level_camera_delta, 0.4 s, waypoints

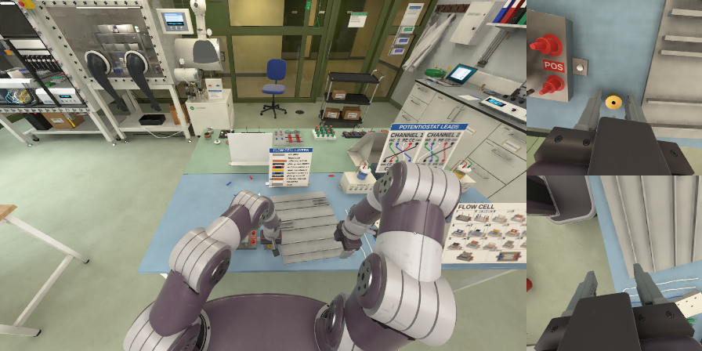R 310 695 313, 0 100 1, -1 -1 100, 64. L 34 853 387, 0 100 1, 100 0 1, 42. Base. Camera 868, 0 69 72, 100 0 0

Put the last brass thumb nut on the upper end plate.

R500500500 L500500500500500500478 B500500500
